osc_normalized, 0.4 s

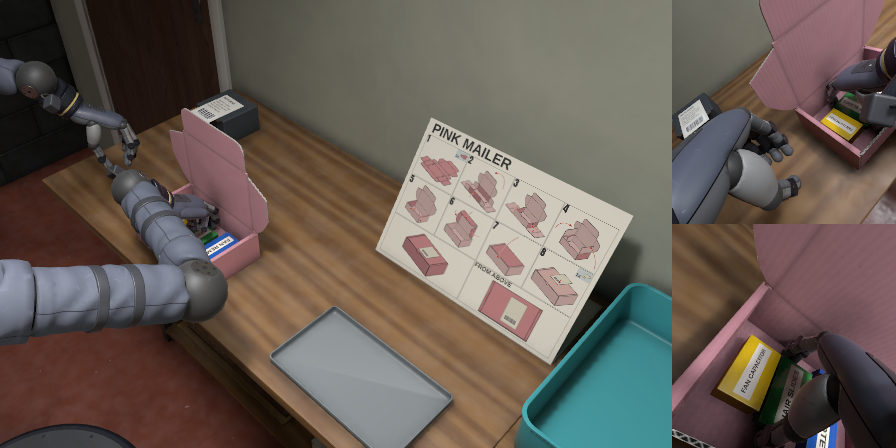R 532 17 801, 0 0 -100, 100 0 0, 91, tips 14 -5 124, 24 101 125, 7 101 126, -10 43 56, -22 42 51. L 494 194 923, -9 -24 -97, -93 36 0, 24, tips 15 -27 124, 21 -66 125, 4 -66 125, -12 -67 121, -28 -69 109. Base. Camera 41 -922 1750, 52 53 -67, 71 -71 0

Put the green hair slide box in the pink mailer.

[0.000, 0.003, 0.338, 0.000, 0.000, 0.000, -0.92, 0.000, 0.000, 0.000, 0.000, 0.000, 0.000, 0.000, -0.006, -0.003, 0.000, 0.000, 0.000, 0.000, 0.000, 0.000, 0.000, 0.000, 0.000, 0.000, 0.000, 0.000, 0.50, 0.000, 0.000, 0.000, 0.000, 0.000, 0.000, 0.000, 0.000, 0.000, 0.000, 0.000, 0.000, 0.000, 0.000, 0.000, 0.000, 0.000, 0.000]
